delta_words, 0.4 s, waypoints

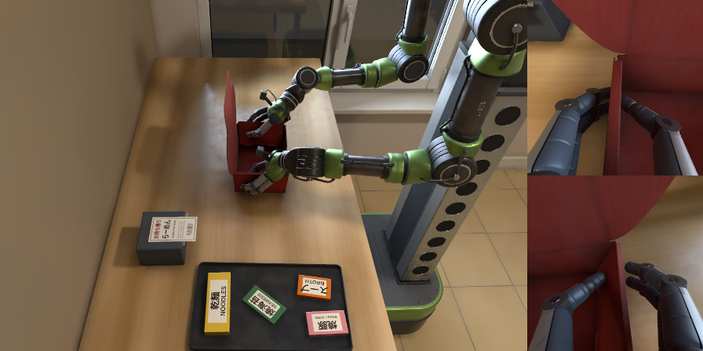R -16 874 1053, -76 65 -4, 0 7 100, 27, tips 0 -22 144, 12 22 146, -12 22 146. L -21 897 833, -74 67 -5, 0 7 100, 5, tips 0 13 144, 12 -10 146, -12 -9 145. Base. Camera 928, 2 72 70, 100 -3 0

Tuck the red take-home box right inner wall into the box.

R left 6 down 21 away 2 tipaway 4 tipleft 1 close 11t500507499i500495499m500494499 L right 1 down 8 away 1 cw 1 tipleft 2 close 5t500494497i500505498m500505498 B500500500
